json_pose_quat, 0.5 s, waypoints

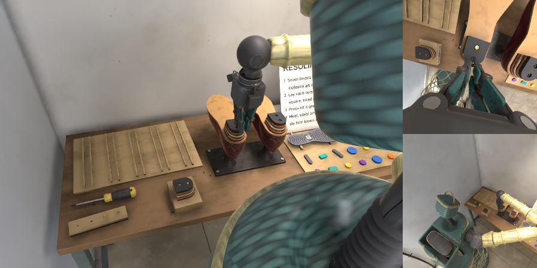R 564 -207 248, 0 0 -100, -14 -99 0, 8. Base. Camera 2 204 822, 66 -32 -67, -41 -91 3
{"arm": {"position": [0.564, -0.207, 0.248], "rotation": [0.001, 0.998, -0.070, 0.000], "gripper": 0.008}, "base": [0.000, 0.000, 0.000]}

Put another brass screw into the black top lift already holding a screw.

{"arm": {"position": [0.572, -0.208, 0.238], "rotation": [0.000, 0.997, -0.072, -0.001], "gripper": 0.007}, "base": [0.001, 0.000, 0.000]}
